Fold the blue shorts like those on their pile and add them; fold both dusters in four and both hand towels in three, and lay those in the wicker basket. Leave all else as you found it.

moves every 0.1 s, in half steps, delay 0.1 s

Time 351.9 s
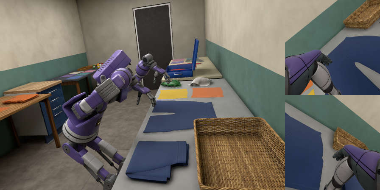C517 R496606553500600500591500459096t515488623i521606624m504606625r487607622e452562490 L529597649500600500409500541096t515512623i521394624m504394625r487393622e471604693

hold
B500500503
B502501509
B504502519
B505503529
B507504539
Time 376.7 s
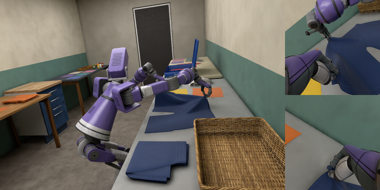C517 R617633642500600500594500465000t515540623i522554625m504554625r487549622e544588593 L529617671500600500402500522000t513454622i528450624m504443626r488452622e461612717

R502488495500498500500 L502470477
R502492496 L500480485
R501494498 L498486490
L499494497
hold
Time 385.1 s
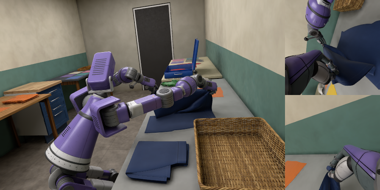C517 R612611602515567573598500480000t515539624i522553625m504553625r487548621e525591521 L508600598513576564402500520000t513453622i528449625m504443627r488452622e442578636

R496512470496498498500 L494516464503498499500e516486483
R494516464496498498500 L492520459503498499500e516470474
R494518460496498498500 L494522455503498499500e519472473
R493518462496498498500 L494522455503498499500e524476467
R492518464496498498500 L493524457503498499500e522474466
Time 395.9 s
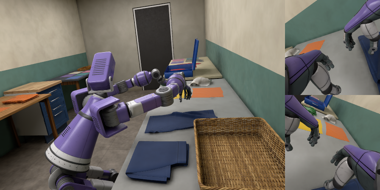C517 R565625614491599506565501576055t515512625i521582625m504582625r487583621e524588524 L546625640502599489406498467056t515489624i521418625m504417625r487418622e449594634

hold
L500500500
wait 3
B501501499
B502503496
B503507491
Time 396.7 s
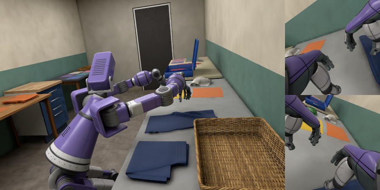C517 R565625614491599506565501576055t515512625i521582625m504582625r487583621e524588524 L546625640502599489406498466056t515489624i521418625m504417625r487418622e449594633

B504511486
B506515482
B508518477
B510521473
B511524469
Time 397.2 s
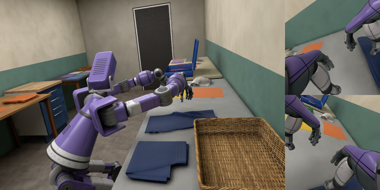C517 R568625611491599507569501572055t515512625i521582625m504582625r487583621e522588524 L551625639501599489404498472056t515489624i521418625m504417625r487418622e454594637

B513526466
B514529462
B515532458
B516534455
B517536453
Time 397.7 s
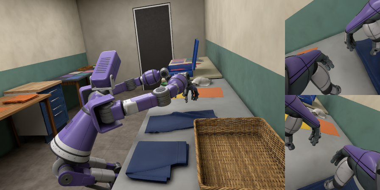C517 R576625605492599508578501562055t515512625i521582625m504582625r487583621e520588525 L563626634500599489401498484056t515489624i521418625m504417625r487418622e467594646

B518537452
B519538449
B519539449
B519539449
B519539449
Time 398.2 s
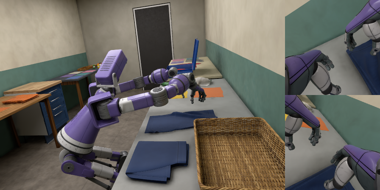C517 R586625594494599509588501547055t515512625i521582625m504582625r487583621e516588525 L579625626498599489400498503056t515489624i521418625m504417625r487418622e486594654

B519538449
B519538449
B518538451
B517536454
B517535454
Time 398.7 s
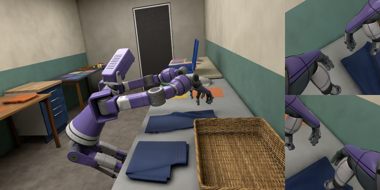C517 R594626582495599510595501530055t515512625i521582625m504582625r487583621e512588527 L592626615496599490402498521056t515489624i521418625m504417625r487418622e506594659

B516533457
B514530460
B513527464
B512525467
B511523471
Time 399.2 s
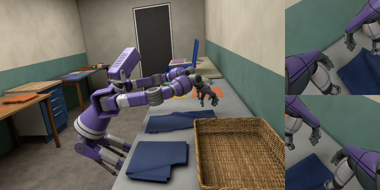C517 R599625571497599511599501515055t515512625i521582625m504582625r487583621e509588529 L602625603494599490407498536056t515489624i521418625m504417625r487418622e524594660

B509520475
B507516479
B505512484
B504509489
B502505493
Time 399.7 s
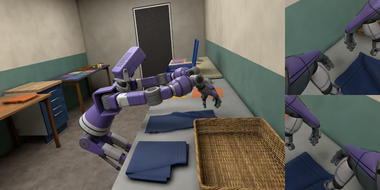C517 R601625564498599511600501507055t515512625i521582625m504582625r487583621e508588530 L607626596493599491410498544056t515489624i521418625m504417625r487418622e534594660

hold
hold
hold
hold
R502508501 L502508501
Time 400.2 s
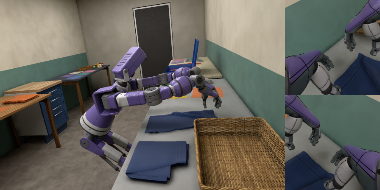C517 R601625563498599511600501505055t515512625i521582625m504582625r487583621e508588530 L607625595493599491411498545056t515489624i521418625m504417625r487418622e535594660

R503516499 L503516499
R506532501 L505530498
R509544500 L509542500
R511552501 L511552501
R511556501 L510558498
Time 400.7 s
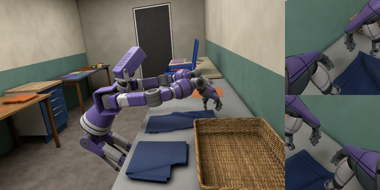C517 R602633563498599511600502505055t515512625i521582625m504582625r487583621e509593531 L609633595493599491411498545056t515489624i521418625m504417625r487418622e535598659

R513554501 L510554498
R511552501 L509550500
R506536501 L506536501
R504522502 L504522500
L503510499
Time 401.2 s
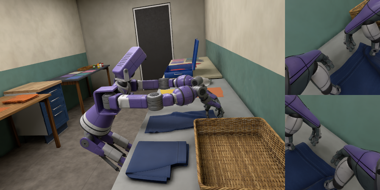C517 R605644563498599511600502506055t515512625i521582625m504582625r487583621e510598534 L611644594493599491411498545056t515489624i521418625m504417625r487418622e535603658

R500504500
hold
hold
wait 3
R500504500 L500504500
R500506500 L500506500
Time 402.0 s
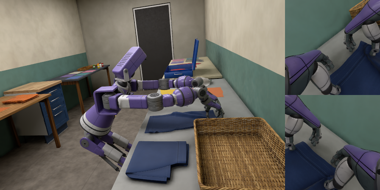C517 R605645563498599511600501506055t515512625i521582625m504582625r487583621e510599534 L611646594493599491411498545056t515489624i521418625m504417625r487418622e535604657

R500508500 L498508499
R502508501 L498508499
R500508500 L500508500
R499506502 L500508500
R500506500 L499508497
